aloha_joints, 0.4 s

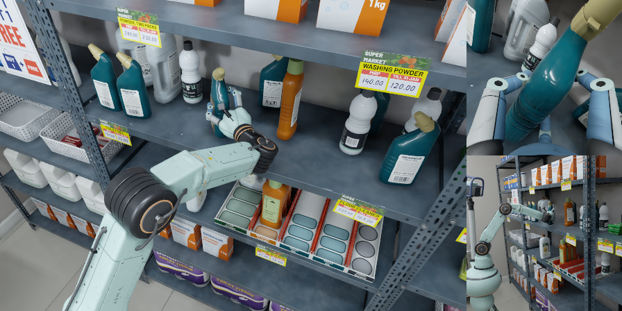R joints 20 25 84 -80 -72 154, 672 5 482, 65 76 0, 76 -65 1, 64, tips 0 -30 149, 35 27 146, -38 26 147. Torso joints 313. Base. Camera -83 -379 1071, 66 30 -69, 41 -91 0
[0.355, 0.442, 1.464, -1.401, -1.257, 2.696, 0.45, 0.000, -0.030, 0.149, 0.035, 0.027, 0.146, -0.038, 0.026, 0.147, 0.313, 0.000, 0.000, 0.000]

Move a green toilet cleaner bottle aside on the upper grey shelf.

[0.355, 0.449, 1.471, -1.397, -1.258, 2.682, 0.35, 0.000, 0.002, 0.133, 0.026, 0.003, 0.142, -0.027, 0.003, 0.142, 0.313, 0.000, 0.000, 0.000]
